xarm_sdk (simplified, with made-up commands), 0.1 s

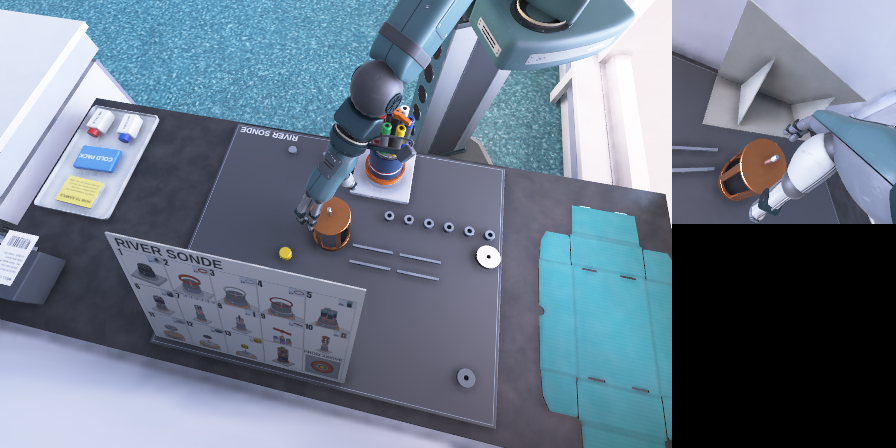R 363 -568 170, 0 1 -100, 45 -90 -1, 96, tips 15 -12 123, 24 106 124, 6 106 126. Base. Camera 621 -610 732, -35 7 -93, 25 97 -2
arm.set_servo_cartesian([363.4, -568.1, 170.4, -179.6, -0.2, 26.5])
arm.set_gripper_position(850)
arm.move_thumb(14.9, -12.4, 122.9)
arm.move_index(23.9, 106.0, 124.2)
arm.move_middle(6.2, 105.9, 125.7)
base.move(0.0, 0.0, 0.0)

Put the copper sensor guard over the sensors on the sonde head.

arm.set_servo_cartesian([368.2, -572.4, 158.2, -180.2, -0.1, 26.7])
arm.move_thumb(14.9, -11.8, 123.3)
arm.move_index(23.7, 105.8, 123.8)
arm.move_middle(6.4, 106.0, 125.8)
